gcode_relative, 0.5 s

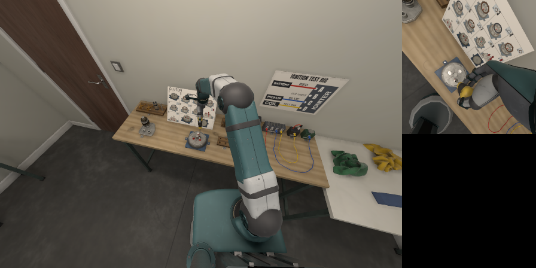R 596 190 276, -59 2 -80, 80 -2 -60, 37, tips 15 19 124, 24 69 125, 7 73 125. Base. Head 1 54. Camera 14 174 925, 59 1 -81, 2 -100 0

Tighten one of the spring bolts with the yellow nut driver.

G91 G1 X-1.3 Y-3.3 Z0.8 A0.0 B0.0 C-57.2 S22.6
